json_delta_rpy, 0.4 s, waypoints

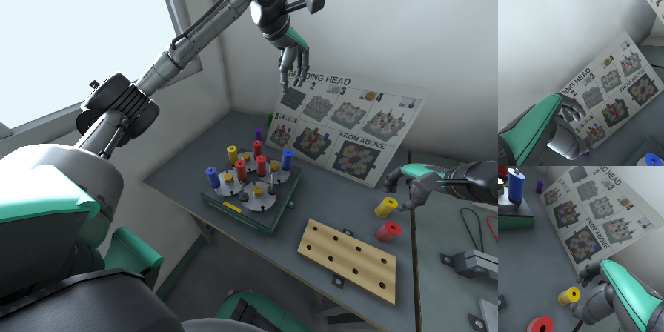R 521 -131 79, -1 0 -100, 89 45 -1, 37, tips 15 21 124, 24 73 125, 6 73 125, -10 40 66, -21 39 59. L 610 201 286, -1 0 -100, -96 27 1, 38, tips 15 -20 124, 23 -73 125, 6 -73 125, -10 -41 66, -21 -39 60. Base. Head 31 38. Camera 141 44 467, 57 41 -72, 51 -86 -8

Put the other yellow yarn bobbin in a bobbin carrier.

{"right": {"position": {"x": 1.3, "y": 0.3, "z": -31.5}, "thumb": {"thumb_x": 0.1, "thumb_y": -0.2, "thumb_z": 0.0}, "middle": {"middle_x": 0.0, "middle_y": 0.0, "middle_z": -0.1}, "ring": {"ring_x": -0.1, "ring_y": 0.1, "ring_z": -0.3}, "little": {"little_x": 0.2, "little_y": 0.2, "little_z": -0.2}}, "left": {"position": {"x": 0.1, "y": -0.1, "z": -0.1}, "grip": 0.39, "thumb": {"thumb_x": 0.1, "thumb_y": 0.1, "thumb_z": 0.0}, "index": {"index_x": 0.0, "index_y": -0.1, "index_z": 0.0}, "middle": {"middle_x": -0.1, "middle_y": 0.3, "middle_z": -0.1}, "ring": {"ring_x": 0.0, "ring_y": -0.1, "ring_z": -0.5}, "little": {"little_x": -0.2, "little_y": -0.4, "little_z": -0.4}}}
